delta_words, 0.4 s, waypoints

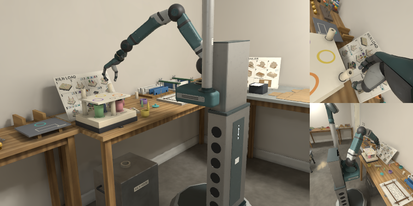R -289 282 1700, 0 100 3, -97 -1 23, 42, tips 15 19 124, 21 75 125, 4 76 126. Base. Camera 1326, -1 25 97, 100 3 0

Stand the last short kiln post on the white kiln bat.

R right 40 down 46 away 155 tipnear 1 cw 16 open 1t500500500i500499500m500500500 B500500500
